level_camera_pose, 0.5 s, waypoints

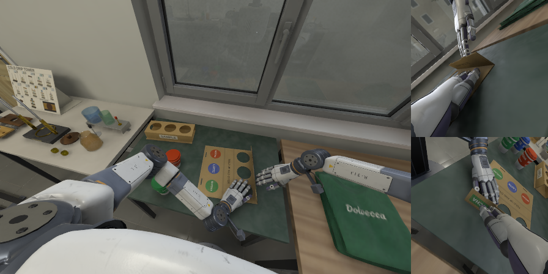R 353 632 270, 30 95 -5, -94 30 18, 29, tips 55 104 74, 27 146 94, 5 149 106, -18 145 97, -39 121 88. L 158 728 231, 23 94 25, -64 34 -69, 30, tips 55 -104 75, 27 -142 99, 2 -155 100, -20 -145 97, -39 -122 86. Base. Camera 1402, 0 74 68, 100 0 0
R588658317530595495406530518029t500500500i500500500m500500500r500500500l500500500 L539682308523594525436534431030t500500500i500500500m500500500r500500500l500500500 B500500500

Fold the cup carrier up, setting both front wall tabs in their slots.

R591662317518598497403518518035i500497503m501517477r500500501l500502497 L539686307517597518434525429014t502500500i499503503m506521518r507512513l500499500
